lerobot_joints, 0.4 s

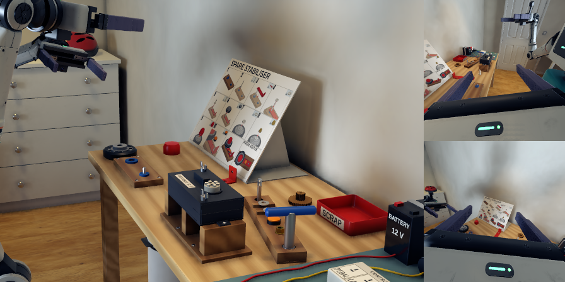R joints 15 52 52 121 -68 86 -6, 382 -337 446, 71 69 -14, 69 -72 -9, 128. L joints -5 62 5 138 -59 44 -33, 343 92 270, 24 -95 -17, -93 -28 24, 128. Torso joints 319. Base. Camera 240 -1586 560, 26 92 -28, 96 -27 2
{"right_j1.pos": 15.3, "right_j2.pos": 52.3, "right_j3.pos": 52.5, "right_j4.pos": 121.4, "right_j5.pos": -68.1, "right_j6.pos": 86.4, "right_j7.pos": -6.2, "right_grip.pos": 100, "left_j1.pos": -5.0, "left_j2.pos": 61.9, "left_j3.pos": 5.0, "left_j4.pos": 138.3, "left_j5.pos": -59.1, "left_j6.pos": 44.3, "left_j7.pos": -33.2, "left_grip.pos": 100, "t1.pos": 319.0, "forward.pos": 0.0, "left.pos": 0.0, "turn_left.pos": 0.0}

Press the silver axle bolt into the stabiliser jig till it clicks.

{"right_j1.pos": 15.3, "right_j2.pos": 52.4, "right_j3.pos": 51.7, "right_j4.pos": 121.1, "right_j5.pos": -68.4, "right_j6.pos": 86.1, "right_j7.pos": -6.5, "right_grip.pos": 100, "left_j1.pos": -4.0, "left_j2.pos": 61.9, "left_j3.pos": 3.9, "left_j4.pos": 137.7, "left_j5.pos": -59.2, "left_j6.pos": 44.4, "left_j7.pos": -33.3, "left_grip.pos": 100, "t1.pos": 319.0, "forward.pos": 12.8, "left.pos": 0.0, "turn_left.pos": 0.0}
